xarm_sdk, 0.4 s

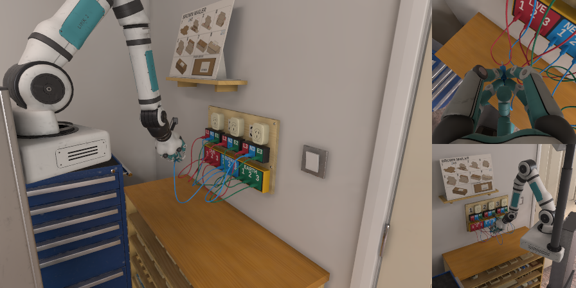R 533 -1 252, 63 16 -76, -44 -74 -51, 17, tips 0 -18 147, 17 -5 147, 4 9 144, 12 -17 93, -10 0 144. Camera -250 -697 593, 81 53 -26, 55 -84 2
arm.set_servo_cartesian([532.8, -1.1, 252.4, -146.0, -23.1, -45.3])
arm.set_gripper_position(90)
arm.move_thumb(0.0, -18.1, 146.7)
arm.move_index(17.4, -5.4, 146.8)
arm.move_middle(4.3, 9.3, 144.5)
arm.move_ring(12.4, -16.7, 93.4)
arm.move_little(-9.7, -0.4, 144.1)

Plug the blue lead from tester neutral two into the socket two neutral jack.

arm.set_servo_cartesian([559.2, -54.6, 296.7, -139.7, -27.2, -69.4])
arm.set_gripper_position(71)
arm.move_index(17.4, -5.3, 146.7)
arm.move_middle(-4.7, 1.3, 138.0)
arm.move_ring(12.5, -16.8, 93.4)
arm.move_little(0.8, 5.7, 137.5)
